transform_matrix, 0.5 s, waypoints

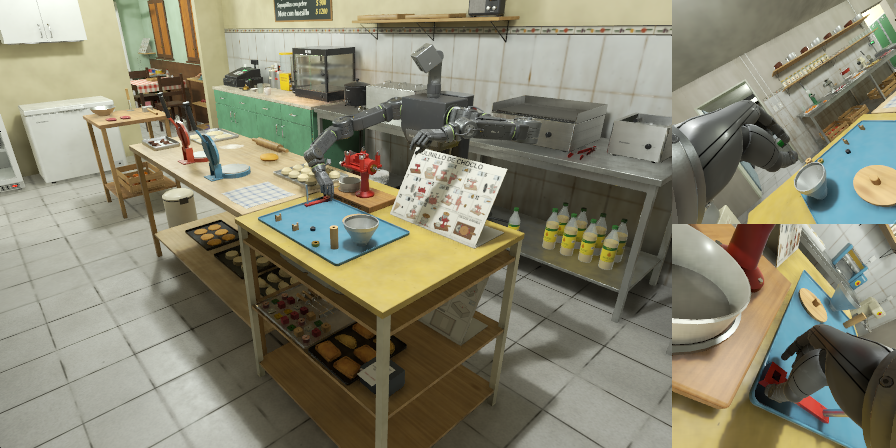R 621 -109 26, 1 0 -100, 11 99 0, 26, tips 13 13 105, 12 66 106, 5 37 62, -8 34 56, -18 33 50. L 541 326 313, 55 -36 -76, -74 23 -64, 7, tips 12 -26 104, 13 -53 105, 5 -37 62, -8 -34 55, -18 -33 50. Base. Camera 1771 1399 765, -56 -71 -42, -78 63 -3
right matrix: -0.993 0.114 0.005 0.621 0.114 0.994 -0.001 -0.109 -0.006 -0.001 -1.000 0.026; gripper: 0.026; thumb: 0.013 0.013 0.105; index: 0.012 0.066 0.106; middle: 0.005 0.037 0.062; ring: -0.008 0.034 0.056; little: -0.018 0.033 0.050
left matrix: -0.400 -0.736 0.546 0.541 -0.906 0.227 -0.358 0.326 0.140 -0.637 -0.758 0.313; gripper: 0.007; thumb: 0.012 -0.026 0.104; index: 0.013 -0.053 0.105; middle: 0.005 -0.037 0.062; ring: -0.008 -0.034 0.055; little: -0.018 -0.033 0.050
base: 0.000 0.000 0.000

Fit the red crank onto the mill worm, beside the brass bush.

right matrix: -0.997 0.075 0.003 0.622 0.075 0.997 -0.003 -0.117 -0.003 -0.002 -1.000 0.022; thumb: 0.013 0.013 0.104; ring: -0.009 0.033 0.055; little: -0.017 0.033 0.050
left matrix: -0.400 -0.736 0.546 0.541 -0.906 0.226 -0.358 0.326 0.140 -0.637 -0.758 0.313; thumb: 0.012 -0.025 0.104; index: 0.012 -0.053 0.105; middle: 0.005 -0.036 0.062; little: -0.018 -0.033 0.049
